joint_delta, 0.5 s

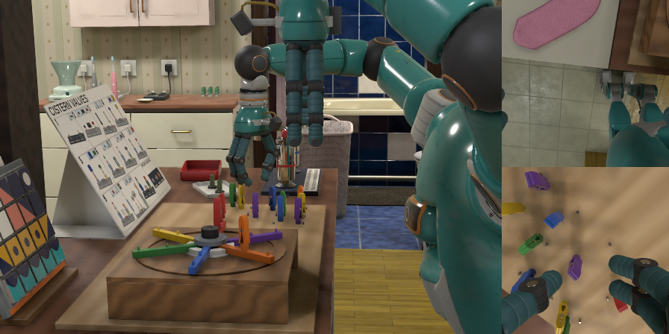R joints 130 104 -98 109 108 -90 -14, 441 -400 106, -1 1 -100, 72 70 0, 38, tips 0 -28 145, 12 27 147, -12 27 147. L joints 169 94 -97 108 -48 116 -35, 344 296 324, 0 0 -100, 0 -100 0, 126, tips 0 75 145, 12 -74 147, -12 -74 147. Torso joints 393. Base. Camera 353 1223 466, 6 -98 -20, -100 -6 -2

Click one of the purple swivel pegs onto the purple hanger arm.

R478518494491483515472499t500500500i500500500m500500500 B500500500
